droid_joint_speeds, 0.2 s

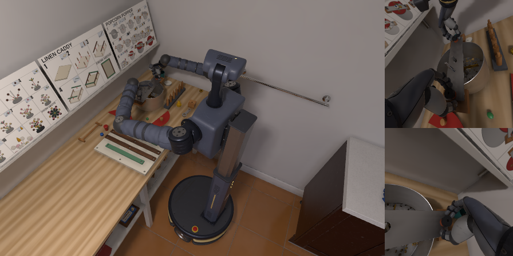R joints 69 38 -63 75 42 -75 50, 701 -285 1002, 0 0 -100, 96 -29 0, 37, tips 15 20 124, 24 72 125, 6 72 125, -10 40 62, -22 40 56. L joints 78 16 -80 74 70 -58 12, 633 -37 1001, 0 0 -100, -69 73 0, 36, tips 15 -22 124, 24 -73 125, 6 -73 126, -10 -41 61, -22 -40 56. Torso joints 742. Base. Camera -334 761 2090, 36 -56 -75, -79 -60 7

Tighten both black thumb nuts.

[0.02, 0.26, -0.02, -0.15, 1.11, 0.79, -1.95, 0.63, -0.001, 0.006, 0.000, 0.000, 0.000, 0.000, 0.000, 0.000, 0.000, 0.000, 0.000, 0.007, -0.003, 0.001, 0.006, -0.02, -0.14, -0.07, 0.33, -1.21, -0.65, 2.24, 0.62, 0.000, 0.000, 0.000, 0.000, 0.000, 0.000, 0.000, 0.000, 0.000, 0.000, 0.000, 0.000, 0.000, 0.000, 0.000, 0.005, 0.000, 0.000, 0.00]
